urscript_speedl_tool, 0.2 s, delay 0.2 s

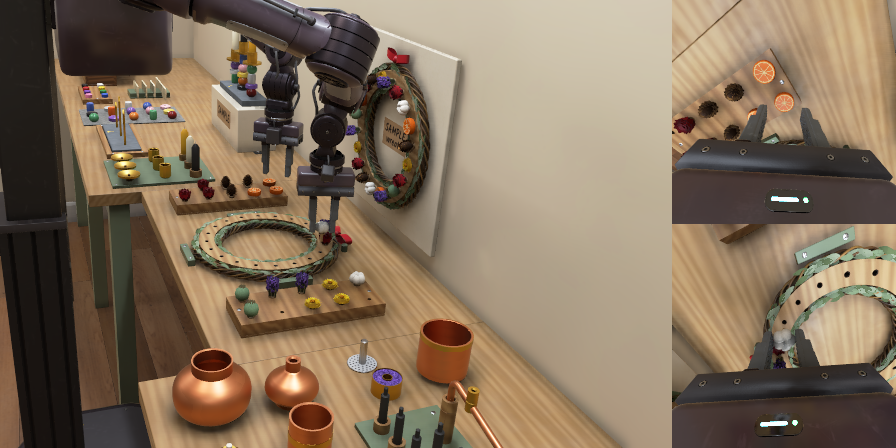R 14 582 1327, 0 100 0, -99 0 -12, 29. L -103 578 1636, 0 100 0, 97 0 -24, 45. Base. Camera 664, 3 40 92, 100 -7 0

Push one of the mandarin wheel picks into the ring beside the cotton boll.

speedl(in_tool([0.000, 0.000, 0.000, 0.00, 0.00, 0.00]), a=5) # right
rq_move(255) # right
speedl(in_tool([0.000, 0.000, 0.000, 0.00, 0.00, 0.00]), a=5) # left
rq_move(152) # left
set_base([0.000, 0.000, 0.00])
